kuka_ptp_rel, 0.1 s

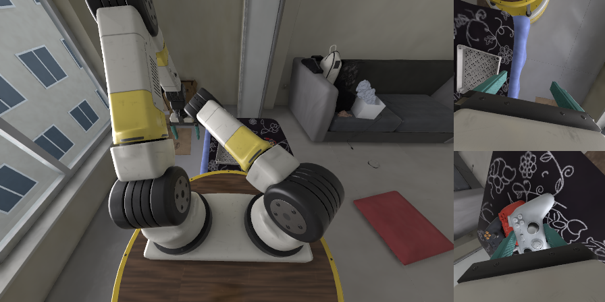R joints -42 89 -43 127 -5 -41 -16, 524 -220 73, 48 -29 -83, -72 41 -56, 67. L joints 2 40 -9 110 -6 29 -4, 566 234 260, 0 0 -100, 0 100 0, 110. Camera -56 2 840, 67 1 -75, 2 -100 0

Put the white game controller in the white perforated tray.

R: PTP_REL {A1 -0.32, A2 -2.85, A3 -1.12, A4 1.61, A5 -3.75, A6 0.21, A7 -0.18}
R: GRIP(57.3)
